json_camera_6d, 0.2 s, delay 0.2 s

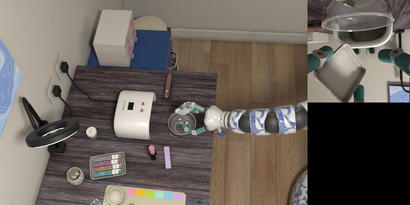R 126 48 1459, -83 -9 55, -55 33 -77, 74, tips 0 -50 147, 35 20 146, -39 23 147. Camera 1382, -9 -53 -85
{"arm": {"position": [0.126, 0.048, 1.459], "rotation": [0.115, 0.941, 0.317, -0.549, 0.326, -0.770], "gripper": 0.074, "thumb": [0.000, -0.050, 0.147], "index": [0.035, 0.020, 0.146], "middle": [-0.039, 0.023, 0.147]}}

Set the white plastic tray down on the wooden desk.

{"arm": {"position": [0.130, 0.023, 1.470], "rotation": [-0.060, 0.998, 0.005, -0.610, -0.032, -0.792], "gripper": 0.060, "thumb": [0.000, -0.046, 0.146], "index": [0.035, 0.020, 0.146], "middle": [-0.036, 0.020, 0.147]}}
